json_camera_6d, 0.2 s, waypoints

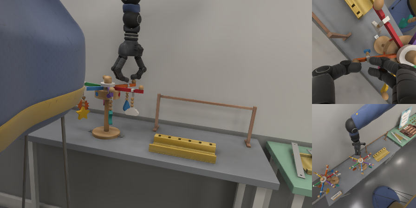R -120 -104 1038, -7 96 28, -82 10 -57, 16, tips 0 -17 151, 15 22 160, -15 21 160. Base. Camera 404, 9 -96 -26
{"arm": {"position": [-0.120, -0.104, 1.038], "rotation": [0.571, 0.268, -0.776, -0.818, 0.101, -0.567], "gripper": 0.016, "thumb": [0.000, -0.017, 0.151], "index": [0.015, 0.022, 0.160], "middle": [-0.015, 0.021, 0.160]}, "base": [0.000, 0.000, 0.000]}

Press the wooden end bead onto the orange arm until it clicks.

{"arm": {"position": [-0.121, -0.096, 1.038], "rotation": [0.569, 0.264, -0.779, -0.818, 0.082, -0.570], "gripper": 0.027, "thumb": [0.000, -0.028, 0.163], "index": [0.015, 0.022, 0.160], "middle": [-0.015, 0.021, 0.160]}, "base": [0.000, 0.000, 0.001]}
